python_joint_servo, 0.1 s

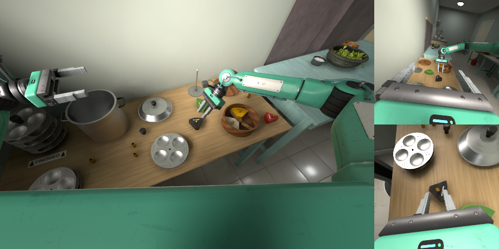R joints 78 38 -95 91 -66 64 -72, 568 -88 95, -25 51 -82, 90 43 -1, 34. L joints 0 56 18 119 130 -59 128, 488 318 363, 37 -92 -7, -93 -37 -1, 110. Torso joints 620. Camera 126 0 639, 57 -2 -82, -3 -100 0
right.servo_j([1.362, 0.656, -1.658, 1.583, -1.156, 1.120, -1.253])
right.gripper.move(0.034)
left.servo_j([0.003, 0.983, 0.315, 2.076, 2.268, -1.036, 2.225])
left.gripper.move(0.110)
torso.move(0.620)

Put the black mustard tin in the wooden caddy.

right.servo_j([1.345, 0.639, -1.659, 1.585, -1.159, 1.089, -1.236])
left.servo_j([0.001, 0.982, 0.315, 2.076, 2.268, -1.036, 2.224])
